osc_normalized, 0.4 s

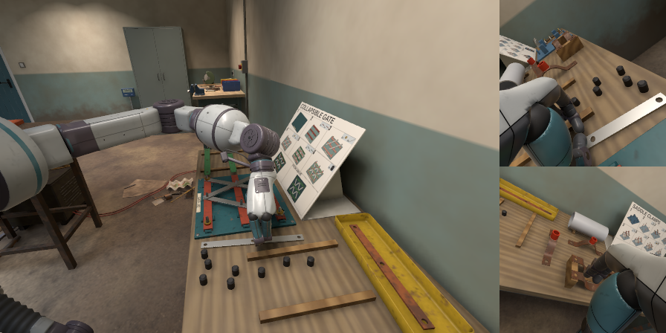R 629 -171 171, 0 0 -100, 100 0 0, 119, tips 21 -14 152, 30 130 154, 6 130 155. L 765 236 9, 1 -5 -100, -25 97 -5, 0, tips 24 -47 132, 27 -71 134, 8 -54 86. Camera 826 -196 424, -16 89 -43, 99 17 -2

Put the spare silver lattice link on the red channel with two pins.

[0.000, 0.000, 0.000, 0.000, 0.000, 0.000, -1.00, 0.000, 0.000, 0.000, 0.000, 0.000, 0.000, 0.000, 0.000, 0.000, 0.145, 0.046, 0.111, 0.028, 0.047, 0.402, 0.78, 0.000, 0.028, 0.002, -0.004, -0.032, 0.001, 0.000, 0.001, 0.036]
